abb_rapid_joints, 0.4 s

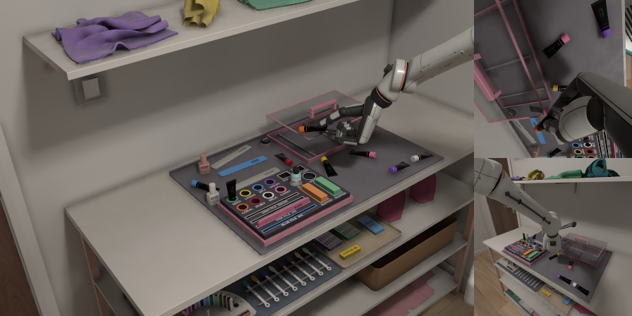R joints 25 10 118 40 33 96, 682 -170 146, 95 19 -26, -25 -7 -96, 0, tips 22 57 176, 23 80 178, 9 62 92, -14 59 81, -31 59 74. Torso joints 436. Base. Camera 153 1184 931, 45 -72 -52, -86 -51 -5
MoveAbsJ [24.9,10.2,117.5,39.7,33.1,96.2], vmax, fine, tool0;
g_MoveTo 0.0;
Set_thumb [21.7,56.9,176.3];
Set_index [23.3,79.6,178.3];
Set_middle [9.5,62.0,91.7];
Set_ring [-14.3,58.7,81.3];
Set_little [-30.9,59.0,74.0];
Set_torso [435.5];
Set_base [0.0,0.0,0.0];

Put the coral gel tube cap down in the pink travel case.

MoveAbsJ [18.9,13.8,103.6,8.0,57.3,94.3], vmax, fine, tool0;
Set_thumb [23.5,71.0,171.3];
Set_index [24.8,65.2,173.1];
Set_middle [9.5,64.0,89.7];
Set_ring [-14.3,60.6,79.3];
Set_little [-30.4,59.3,72.8];
Set_base [-0.1,0.0,0.0];
